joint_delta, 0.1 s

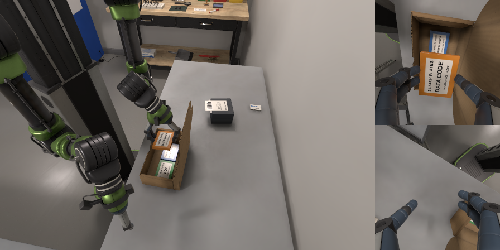R joints 4 -8 134 -20 -91 -155, 420 -280 149, 0 0 -100, -81 58 0, 79, tips 0 -48 145, 12 48 147, -12 47 147. L joints -49 -3 131 -39 -101 -125, 372 -6 163, 9 -8 -99, 93 36 5, 64, tips 0 41 145, 12 -40 147, -12 -41 146. Torso joints 697. Base. Camera 675 -351 753, -33 57 -75, 87 49 0

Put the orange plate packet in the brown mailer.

R500500500500500500501t500499500i500500500m500500500 L536447458529551488485t500482497i500515498m500517498 B500500500
